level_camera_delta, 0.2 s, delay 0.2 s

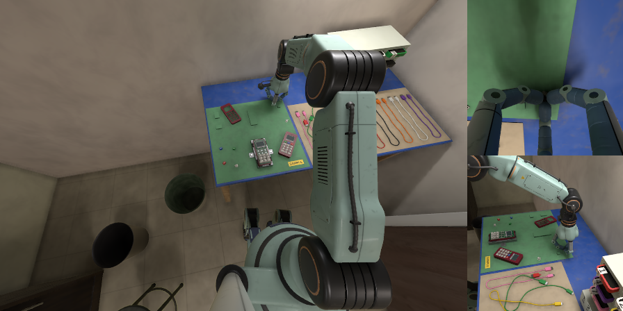R 205 614 576, 0 100 0, 27 0 96, 7, tips 0 -12 132, 10 5 133, -10 5 133. Base. Camera 619, 0 91 41, 100 0 0

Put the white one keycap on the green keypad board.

R493488480498497501493t500505497i494497496m506497496 B500500500
